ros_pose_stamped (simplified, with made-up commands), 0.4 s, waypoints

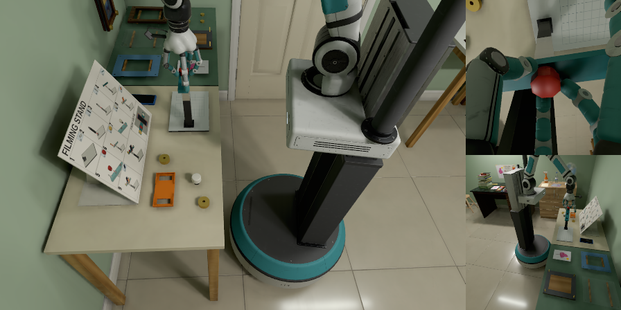R 509 -74 1029, 0 1 -100, -81 -59 -1, 35, tips 0 -24 146, 89 -29 145, 17 22 147, -15 20 146, -89 -29 145. Base. Camera 282 752 1647, 3 -62 -78, -99 -11 5
pose: {position: {x: 0.5089, y: -0.0739, z: 1.0294}, orientation: {x: -0.892, y: 0.451, z: 0.002, w: 0.004}}
gripper: {position: 0.0347}
thumb: {thumb_x: 0.0000, thumb_y: -0.0237, thumb_z: 0.1456}
index: {index_x: 0.0895, index_y: -0.0288, index_z: 0.1453}
middle: {middle_x: 0.0169, middle_y: 0.0217, middle_z: 0.1466}
ring: {ring_x: -0.0146, ring_y: 0.0202, ring_z: 0.1463}
little: {little_x: -0.0893, little_y: -0.0287, little_z: 0.1452}
base: {forward: 0.0000, left: 0.0000, turn_left: 0.000}

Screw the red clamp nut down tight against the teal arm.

pose: {position: {x: 0.5078, y: -0.0747, z: 1.0300}, orientation: {x: -0.999, y: 0.034, z: 0.003, w: 0.002}}
gripper: {position: 0.0355}
thumb: {thumb_x: 0.0000, thumb_y: -0.0244, thumb_z: 0.1455}
index: {index_x: 0.0894, index_y: -0.0287, index_z: 0.1454}
middle: {middle_x: 0.0166, middle_y: 0.0214, middle_z: 0.1466}
ring: {ring_x: -0.0144, ring_y: 0.0210, ring_z: 0.1458}
little: {little_x: -0.0893, little_y: -0.0286, little_z: 0.1453}
base: {forward: 0.0000, left: -0.0001, turn_left: 0.000}
